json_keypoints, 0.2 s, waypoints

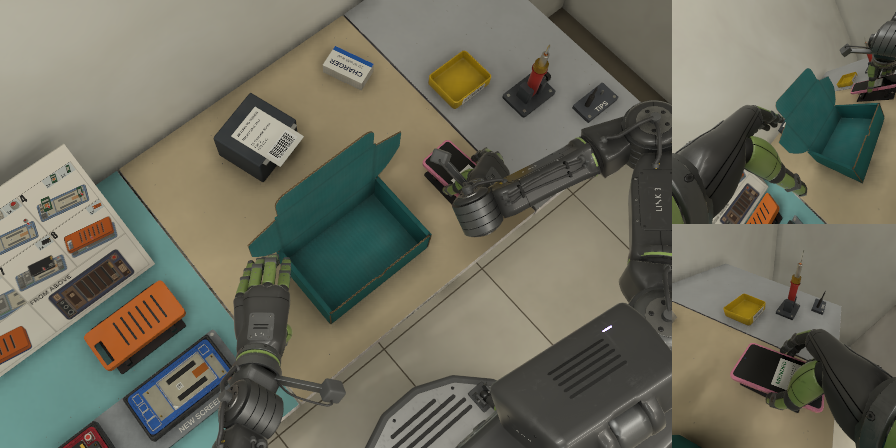R 444 -279 65, 42 2 -91, 6 -100 0, 67, tips 15 6 125, 24 87 126, 6 88 125, -10 40 58, -21 41 53. L 418 148 252, 29 -30 -91, -70 58 -42, 96, tips 15 12 123, 21 -106 124, 4 -106 125, -13 -107 122, -28 -104 102. Base. Camera 122 265 1360, 29 -22 -93, -64 -77 -2
{"right": {"points": [392.9, -281.9, 174.0, 440.8, -235.7, 65.2, 446.4, -322.3, 65.4], "thumb": [14.9, 5.7, 124.6], "index": [23.8, 87.5, 125.5], "middle": [6.3, 87.6, 125.3], "ring": [-9.5, 40.1, 58.3], "little": [-21.4, 40.7, 52.7]}, "left": {"points": [382.5, 183.9, 361.4, 377.0, 181.4, 228.2, 458.2, 114.2, 276.6], "thumb": [15.0, 12.0, 123.1], "index": [21.1, -105.7, 124.2], "middle": [4.0, -106.2, 125.3], "ring": [-12.5, -106.9, 121.5], "little": [-28.1, -104.4, 102.2]}, "base": [0.0, 0.0, 0.000]}

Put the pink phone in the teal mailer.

{"right": {"points": [385.6, -274.9, 196.6, 427.0, -229.5, 87.4, 443.1, -300.1, 88.1], "thumb": [15.8, 25.2, 123.5], "index": [22.7, 77.5, 125.4], "middle": [6.2, 77.0, 124.1], "ring": [-9.6, 40.6, 57.8], "little": [-21.2, 41.1, 52.1]}, "left": {"points": [382.0, 184.0, 361.5, 376.5, 181.5, 228.4, 457.7, 114.4, 276.8]}, "base": [-0.1, -0.3, 0.000]}
